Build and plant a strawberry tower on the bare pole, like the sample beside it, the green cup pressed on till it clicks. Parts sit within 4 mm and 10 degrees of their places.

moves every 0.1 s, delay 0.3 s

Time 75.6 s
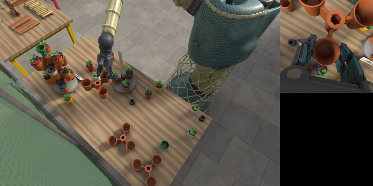C559 R443714407481593467413500550058e484621535

R517471499500519500500
R519472500500519500500
R519472500500518500500
R519471501500518499500
R520471502501518499500
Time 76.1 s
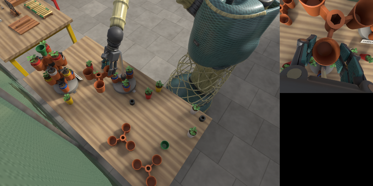C559 R453699407471593476437500578058e494602530

R521472502501518499500
R522473501501518499500
R523474501500518499500
R524477502500518499500e526476488
R526479502500518499500e527477488
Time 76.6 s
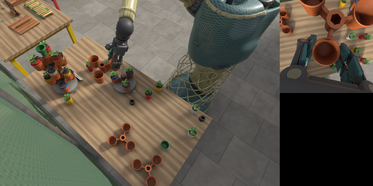C559 R464683408466593488468500595058e507587525

R528480501500518499500e525480488
R527483501501517499500e523483489
R522487500501513500500e518487490
R515491500500509500500e513492494
R508496500
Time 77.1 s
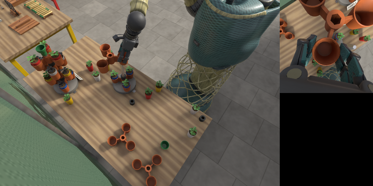C559 R478671409465594501503501600058e521574519

R502499500500501500500
hold
hold
R503500511
R504500523
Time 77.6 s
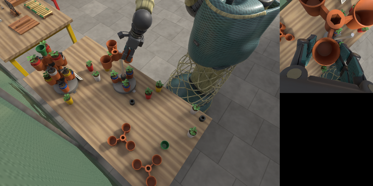C559 R483668409466594505515500599058e527570516

R505500531
R505501533
R505503529501500500500
R505504525
R503506518
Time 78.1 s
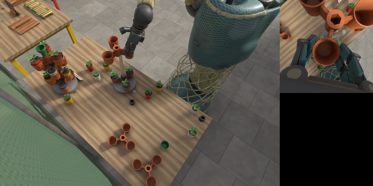C559 R485669420466594504514501599058e528569524

R502507511
R501509504
R500510500
R500511499
R501513499
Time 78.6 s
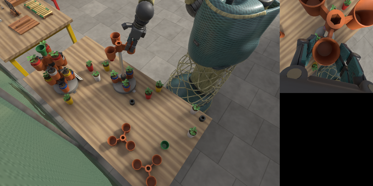C559 R487672430466594505514500599058e528568535

R501521500
R501531499
R501540499
R501545500
R502557500500499499490
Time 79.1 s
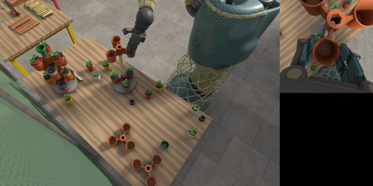C559 R486682430465594505514500599058e527569531

R503563500501499498490
R502559500501500499460
R499498500500500500460
R499496499500500500460
R500497499500500501460
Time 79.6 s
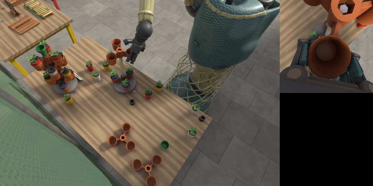C559 R486698430465594505515500599055e522573524

hold
hold
R500492499
R500486500
R500483500
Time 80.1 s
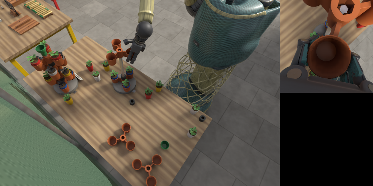C559 R486697430465594505514500599054e522573523

R500483500
R500484500
R500485500
R500484500
R500483499
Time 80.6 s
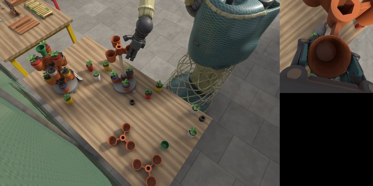C559 R486690430465594505514500599054e524571527

R501484499
R501486500
R500491500
R500497500
hold
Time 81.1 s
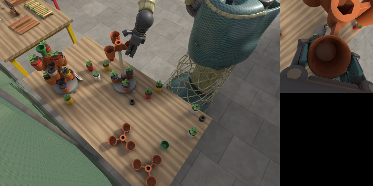C559 R486681430465593505514500599054e526569530

hold
R506495500500496500500
R511491501500491500500
R517488502500487500500
R521486501500484500500
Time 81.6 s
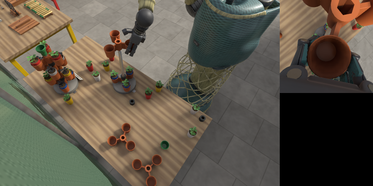C559 R486680430465594505513500599054e527569531

R523488500500483500500
R525490499500483499500
R525494499500482499500
R526498499501482499500
R527504498501482499500
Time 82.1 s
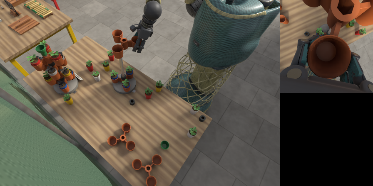C559 R497674430465594495485500599054e528568541

R528511496500482499500
R529520494500482499500
R530529493500483500500
R529538492500485500500
R528542491500486499500
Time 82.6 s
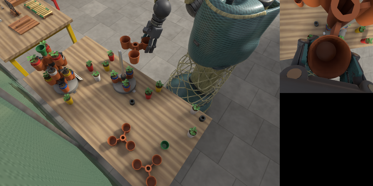C559 R512676429471594484452500588054e525571548

R527544491500487499500
R527545492500487499500
R528545492500487500500
R528545492500488500500
R527544492500488499500
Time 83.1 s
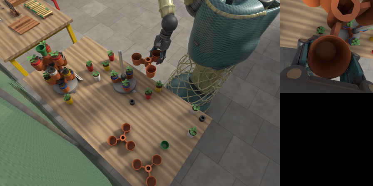C559 R527698424477595478429499571054e519575536

R527544493500488499500
R528545493500488500500
R529544493500489500500
R529543493500490500500e486530456
R529543494500492500500e484535456
